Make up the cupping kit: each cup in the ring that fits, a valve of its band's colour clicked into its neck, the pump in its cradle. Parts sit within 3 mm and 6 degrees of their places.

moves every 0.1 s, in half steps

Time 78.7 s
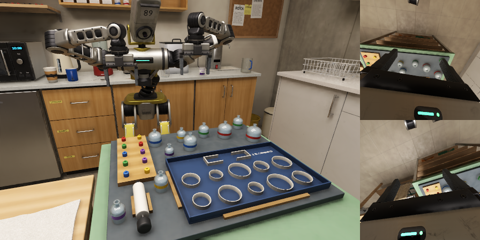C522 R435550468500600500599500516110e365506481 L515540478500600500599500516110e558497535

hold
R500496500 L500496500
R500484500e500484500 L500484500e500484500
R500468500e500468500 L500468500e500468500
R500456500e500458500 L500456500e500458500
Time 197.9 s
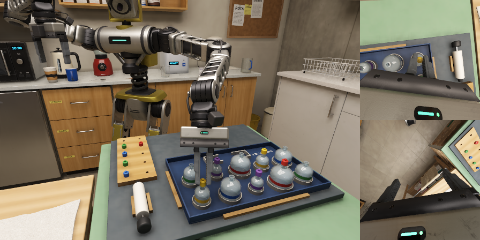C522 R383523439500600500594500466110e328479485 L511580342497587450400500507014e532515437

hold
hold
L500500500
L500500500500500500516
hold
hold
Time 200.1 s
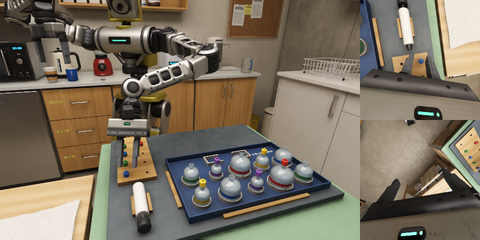C522 R383523439500600500594500466110e328479485 L460585365497587450400500507030e521519430

L485516506
hold
hold
hold
L500516500
L498530501
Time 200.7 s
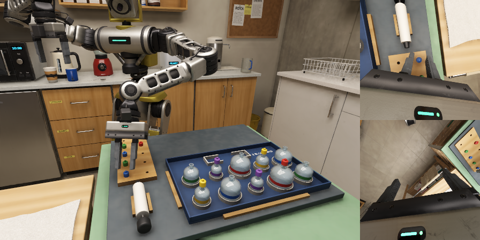C522 R383523439500600500594500466110e328479485 L459587365497587450400500507030e520520430

L498530501
L500518500
hold
hold
hold
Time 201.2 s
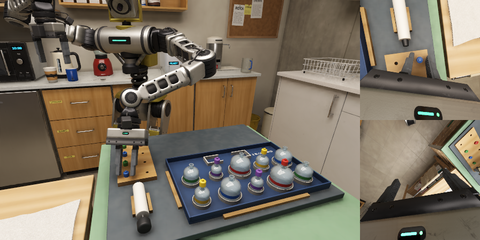C522 R383523439500600500594500466110e328479485 L459592366497587450400500507030e519522430

L500500500500500500470
hold
hold
hold
L500488500
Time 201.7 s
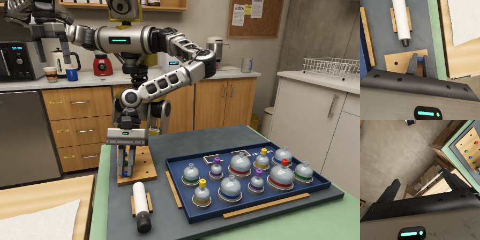C522 R383523439500600500594500466110e328479485 L459592366497587450400500507014e519522430

L500466500
L520452495
L556452485
L584462478e553466527
L598474477
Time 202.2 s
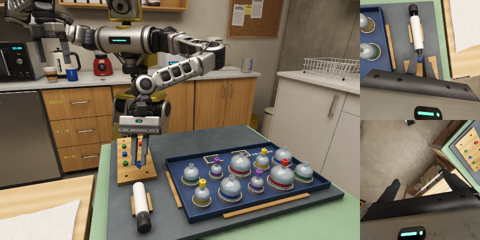C522 R383523439500600500594500466110e328479485 L469581363497587450400500507014e527516433

L602482476
L603484474
L603486474
L604488475
L604488475
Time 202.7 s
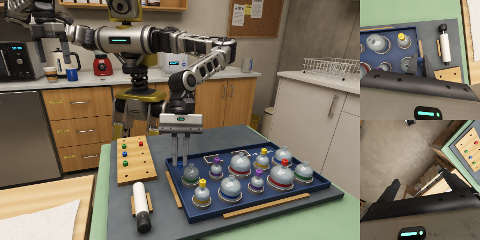C522 R383523439500600500594500466110e328479485 L500577355496587450400500507014e538512442

L603488474
L601490475
L601490475
L590494479
L565500485
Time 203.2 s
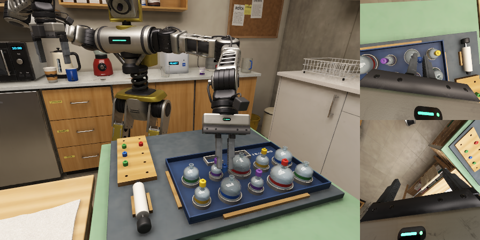C522 R383523439500600500594500466110e328479485 L526574349496587450400500507014e542512445

L536502490
L514500496
hold
hold
L502506499
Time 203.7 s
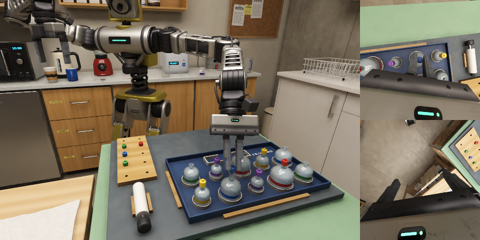C522 R383523439500600500594500466110e328479485 L529575348497587450400500507014e541512445

L502510499
L500514500
L500516500
L501518502
L502524503
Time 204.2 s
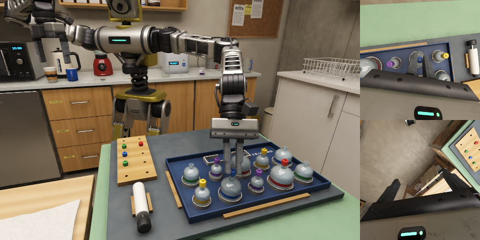C522 R383523439500600500594500466110e328479485 L529577348496586449400500507014e541513445

L503528505
L503526505
L501508502
L499494498
hold
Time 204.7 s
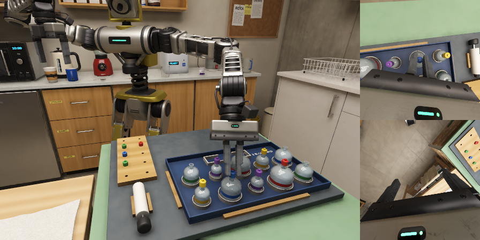C522 R383523439500600500594500466110e328479485 L530578348497587450400500507014e541513445

L499500498
hold
hold
hold
L500500500500500500516
hold
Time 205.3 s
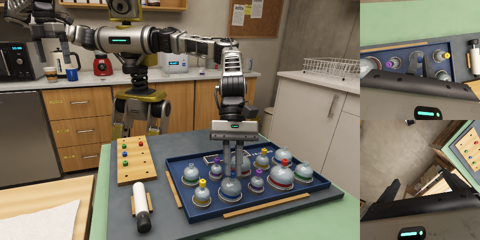C522 R383523439500600500594500466110e328479485 L529578348497587450400500507019e541513444

hold
hold
L498490501
L492470502
L472464512e511482510
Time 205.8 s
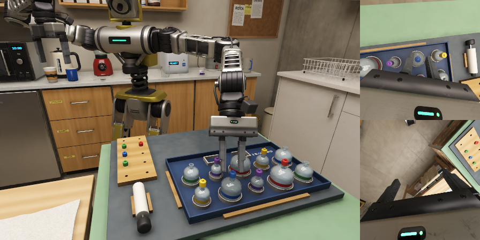C522 R383523439500600500594500466110e328479485 L529576348497587450400500507030e541512445

L440474524500504500500e513480513
L415490534500506500500
L409502538500506500500
L409512538500506500500
L408518536500506500500
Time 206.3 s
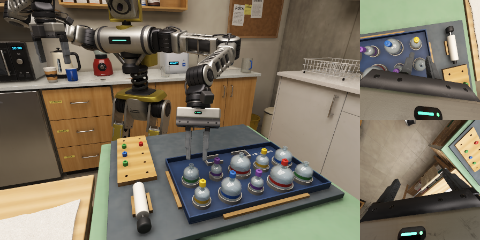C522 R383523439500600500594500466110e328479485 L505574358494586450401500512030e543510447

L406518537501508502500
L409520538501508502500
L409520538500508500500
L408522536500508500500
L408522536500506500500e468512470
